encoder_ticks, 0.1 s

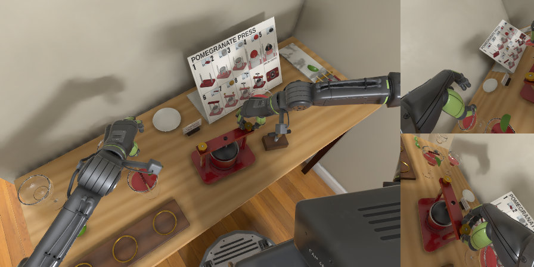R joints 112 45 -116 113 86 -39 22, 469 -98 187, 2 0 -100, 65 76 1, 19, tips 13 28 124, 25 62 125, 4 62 125, -10 43 56, -22 42 51. L joints 111 79 -94 126 73 -52 36, 470 261 308, 30 -10 -95, -89 32 -31, 44, tips 15 -18 124, 24 -77 125, 7 -76 125, -10 -41 66, -21 -40 59. Torso joints 459. Base. Camera 96 190 915, 48 -15 -87, -33 -94 -2
3319,2565,725,3337,3026,1609,2295,19,13,28,124,25,62,125,4,62,125,-10,43,56,-22,42,51,3306,2949,974,3481,2879,1451,2455,44,15,-18,124,24,-77,125,7,-76,125,-10,-41,66,-21,-40,59,459,0,0,2048

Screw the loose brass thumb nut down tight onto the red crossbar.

3323,2562,722,3343,2996,1602,2348,3,25,71,102,21,42,116,6,42,115,-11,43,56,-22,42,51,3306,2949,973,3480,2879,1452,2455,44,15,-18,124,24,-77,125,7,-77,125,-10,-40,66,-21,-40,60,459,0,0,2048
